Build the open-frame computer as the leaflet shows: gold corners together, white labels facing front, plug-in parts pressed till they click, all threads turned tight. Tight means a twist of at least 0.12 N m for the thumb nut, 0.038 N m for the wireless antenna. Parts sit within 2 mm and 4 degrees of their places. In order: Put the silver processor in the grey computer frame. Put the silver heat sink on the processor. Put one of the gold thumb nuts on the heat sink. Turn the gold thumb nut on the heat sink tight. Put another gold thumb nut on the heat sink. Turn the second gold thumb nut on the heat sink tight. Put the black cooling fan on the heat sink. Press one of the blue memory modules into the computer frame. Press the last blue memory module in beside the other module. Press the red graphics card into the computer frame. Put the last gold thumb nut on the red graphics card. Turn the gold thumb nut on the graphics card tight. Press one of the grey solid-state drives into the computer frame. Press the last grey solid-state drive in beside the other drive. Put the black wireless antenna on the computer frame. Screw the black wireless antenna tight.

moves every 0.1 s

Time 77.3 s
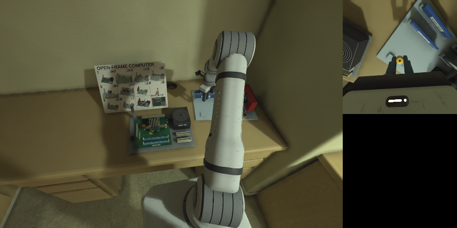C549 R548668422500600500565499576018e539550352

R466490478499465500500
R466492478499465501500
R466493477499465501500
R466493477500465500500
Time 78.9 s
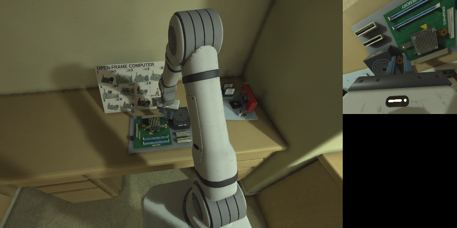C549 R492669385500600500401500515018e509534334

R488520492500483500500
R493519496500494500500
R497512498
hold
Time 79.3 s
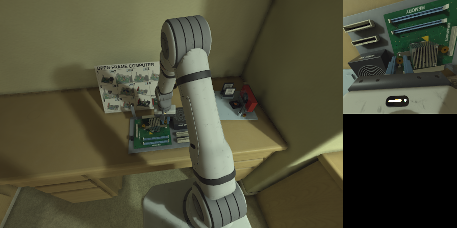C549 R489676383500600500400500500018e505538338

hold
hold
hold
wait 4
R501502501
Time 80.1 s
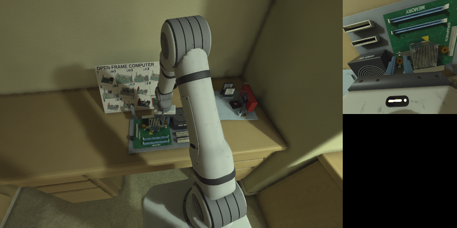C549 R489676383500600500400500500018e505538338

R501504502
R500505501
R500504500
R500505499
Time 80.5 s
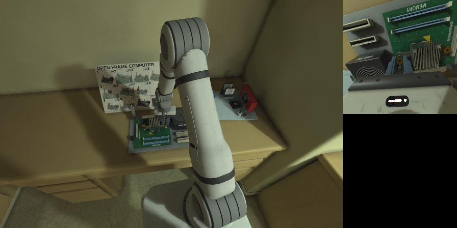C549 R489678383500600500400500500018e505540339

R500506500
R500507500
R500506500
hold
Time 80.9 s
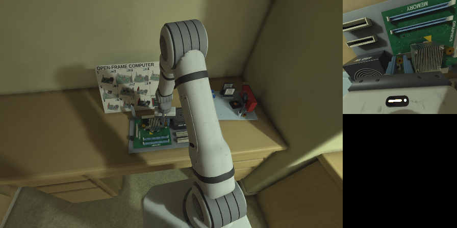C549 R489680384500600500400500500018e505541341

hold
R500503499500523500500
R500503499500546500500
R500503499500555500500
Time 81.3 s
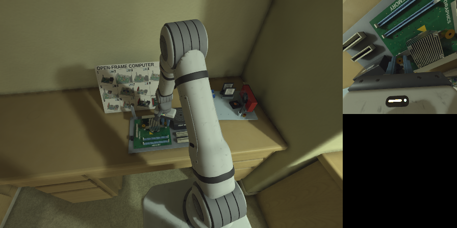C549 R489680384500600500409500542018e505541341

R500503499500556500500
R500503499500556500500
R499503499500556500500
R499503500500556500500
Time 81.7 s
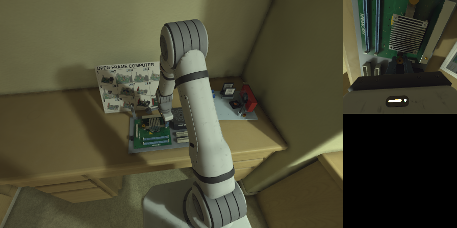C549 R489680384500600500470500595018e505541341

R499503500500556500500
R499503500500556500500
R499503500500556500500
R499503500500556500500
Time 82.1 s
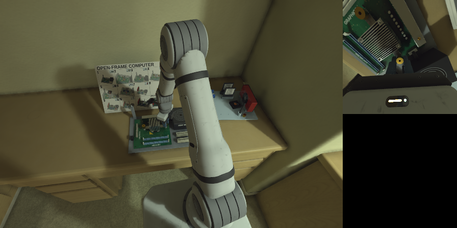C549 R489680384499600500550500586018e505541341

R499503500500556500500
R499503500500556500500
R499503501500556499500
R500503501499556499500
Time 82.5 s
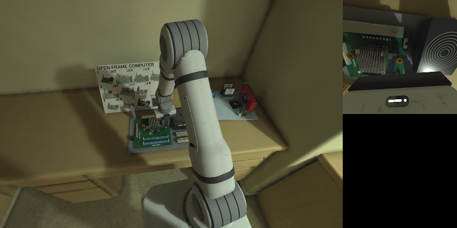C549 R489680384500600500598500521018e505541341

R500503501500556500500
R500503501500557500500
R500503501500557500500
R500503501500556500500
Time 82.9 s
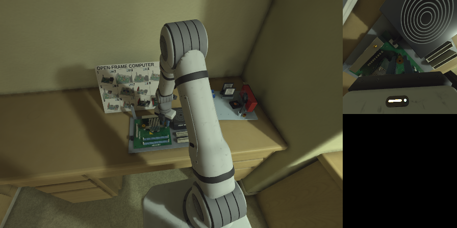C549 R489681383499600500581500441018e505541341

R500503501500556499500
R500503501500556499500
R501503500500556499500
R501503500500556499500
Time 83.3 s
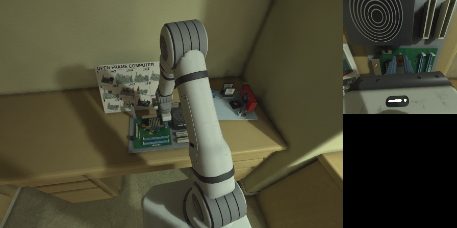C549 R489681384499600500511500401018e505541341

R501503500500556499500
R501503500500556499500
R501503500500552499500
R501503500500533500500
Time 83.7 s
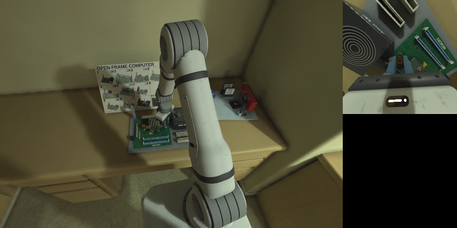C549 R489681384499600500439500421018e505541341

R501503500500512500500
hold
hold
R501503500500501499510
R501503500500501499507
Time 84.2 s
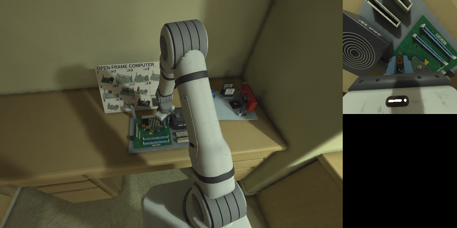C549 R489681384500600500435500424018e505541341

R501503500500500500500
R500501500
R500499499500496500500
R500499499500477500500
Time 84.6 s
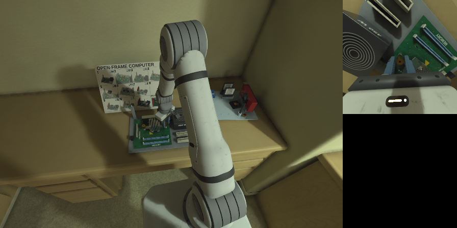C549 R489681383500600500437500422025e505542341

R500500500500456500500
R500500500500447500500
R500500500500445500500
R500500500500445500500
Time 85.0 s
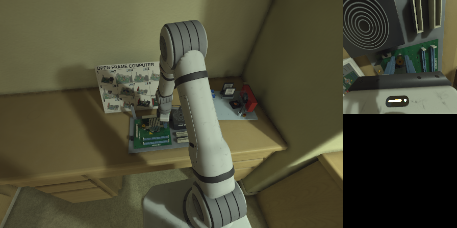C549 R489681383500600500505500400025e505542341

R500500500500445500500
R500500500499444500500
R500500500499444500500
R500500500500445501500
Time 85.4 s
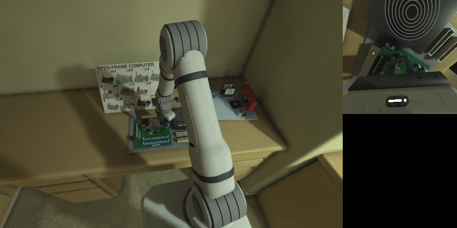C549 R489681383500600500577500437025e504542341

R500500500500445501500
R500499500500445500500
R500500500500445500500
R500500500500444500500
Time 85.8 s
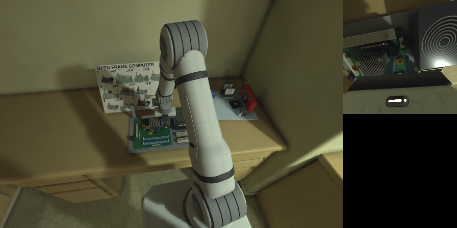C549 R489681383500600500599500514025e505542341

R500500500500444500500
R500500500500445500500
R500500499500445500500
R500500499500445500500
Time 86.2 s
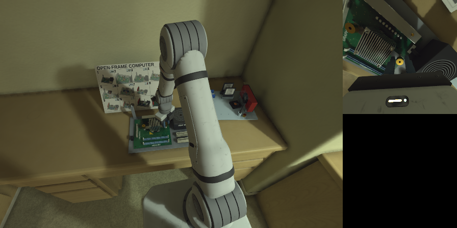C549 R489681383500600500556500583025e504542341

R500499500500445500500
R500499500500445500500
R500500500500444500500
R500500500500444500500
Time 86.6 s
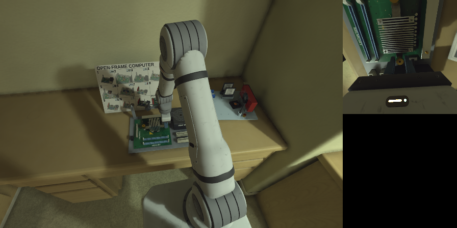C549 R489681383500600500476500597025e504542341

R500500500500445500500
R500500500499445500500
R500500500499445500500
R500500500500445501500
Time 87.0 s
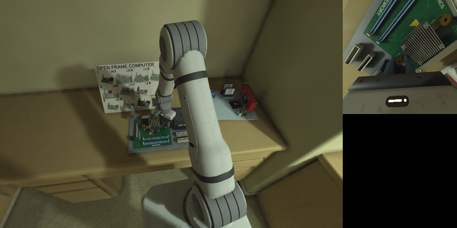C549 R489681383500600499412500548025e504542341

R500500500500448501500
R500499500500467500500
hold
hold
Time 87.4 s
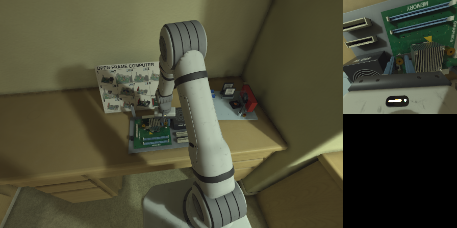C549 R489681383500600500400500500025e504542341

R501500500500500501489
hold
hold
hold
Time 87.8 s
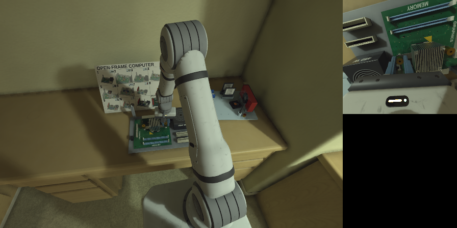C549 R489681384499600500400499500019e505542341

hold
hold
R500500499500504499495
R500500499500524499500
R500500499500544500500
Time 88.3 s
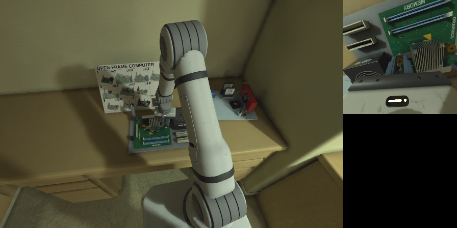C549 R489681383500600500401500514019e505542341

R500500499500553500500
R500500500500555499500
R500500500500556499500
R500500500500556500500
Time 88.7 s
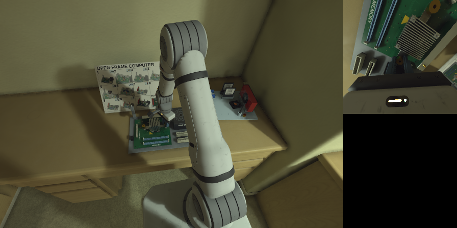C549 R489681384500600500443500582019e505542341

R499500500500555500500
R499500500500555499500
R499500500500555500500
R499500500500555500500
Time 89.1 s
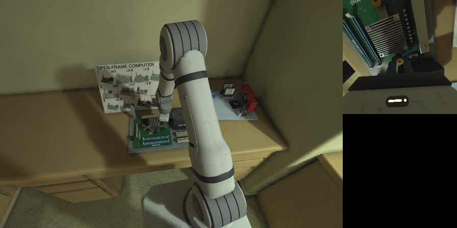C549 R489681383500600500522500598019e504542341

R499500500500556500500
R499500500500556500500
R499500500500555500500
R500500500500555500500
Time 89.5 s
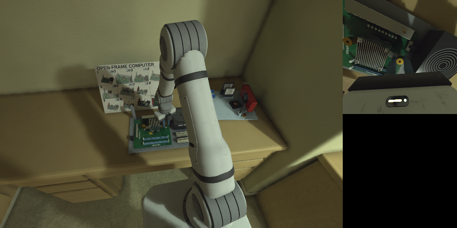C549 R489681383500600500587500549019e504542341

R500499501500556500500
R500499501500556499500
R500499501500555499500
R500499501500555500500
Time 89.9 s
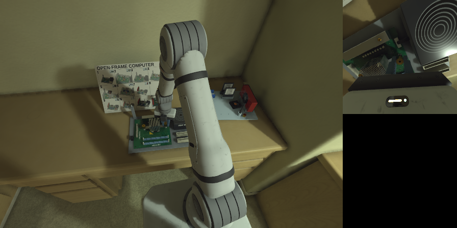C549 R489681383500600499595500469019e505542341

R500499501501556500500
R500499501501556499500
R500499500500555499500
R500499500500555500500
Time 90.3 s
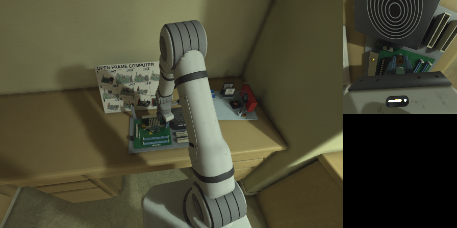C549 R489681383500600500540500409019e504542341

R500499500500555500500
R500499500500555500500
R500499500500556499500
R500499500500552499500
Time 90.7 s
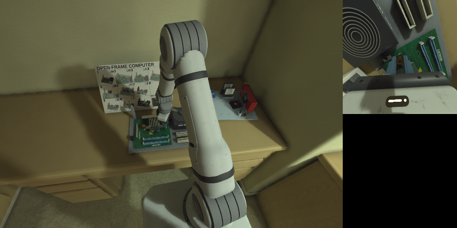C549 R489681383500600500459500409019e504542341

R500499500500532500500
hold
R500499500500502500500
hold
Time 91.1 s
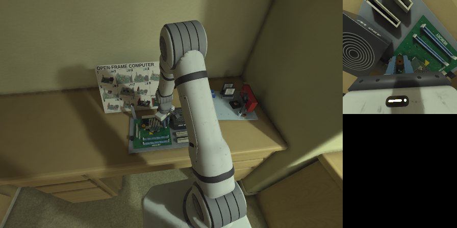C549 R489681383500600500435499424019e504542341

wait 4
R500498500
hold
hold
R500498500500500500510
R500498500500500500507
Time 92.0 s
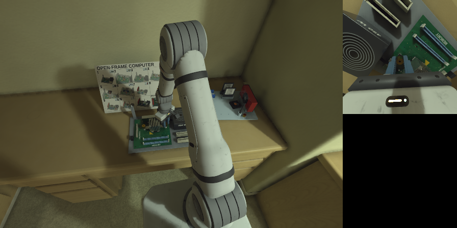C549 R489681384500600500435500424024e505542341

hold
hold
R500500499500487500500
R500500499500465500500
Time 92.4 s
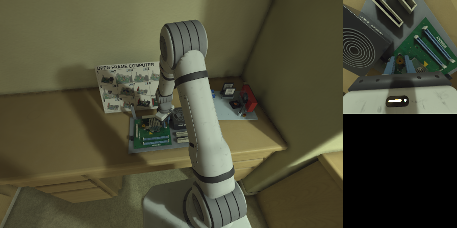C549 R489681383500600500447500415026e505542341

R500500500500450500500
R500500500500446501500
R500500500500445501500
R501500500500445500500
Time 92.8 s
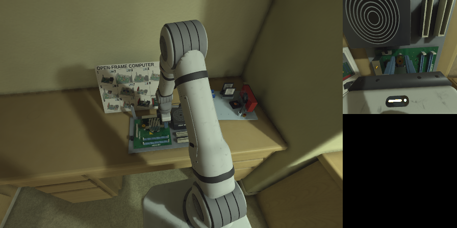C549 R489681383499600500525500403026e505542341

R500500500500444500500
R500500500500444500500
R500500500500445500500
R500499499500445500500
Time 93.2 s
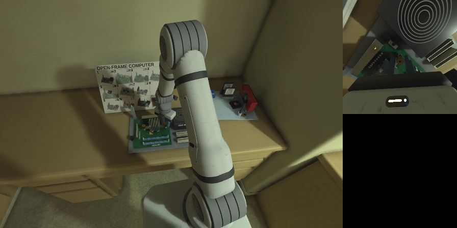C549 R489681384500600500589500454026e504542341

R500499500499445500500
R500500500499445500500
R500500500500445501500
R500500500500444501500
